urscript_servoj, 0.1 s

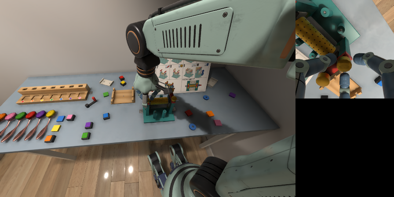R joints -20 -14 112 -5 70 -72, 327 100 150, -1 0 -100, -6 100 0, 33, tips 0 -24 147, 21 13 147, -22 12 147. Torso joints 72. Base. Camera 77 185 507, 57 -20 -80, -34 -94 0
servoj([-0.3445, -0.2377, 1.9472, -0.0791, 1.2265, -1.2625])
rq_move(196)
set_thumb([0.000, -0.024, 0.147])
set_index([0.021, 0.013, 0.147])
set_middle([-0.022, 0.012, 0.147])
set_torso([0.072])
set_base([0.000, 0.000, 0.0000])

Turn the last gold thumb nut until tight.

servoj([-0.3505, -0.2379, 1.9478, -0.0881, 1.2262, -1.7692])
rq_move(195)
set_middle([-0.022, 0.013, 0.146])
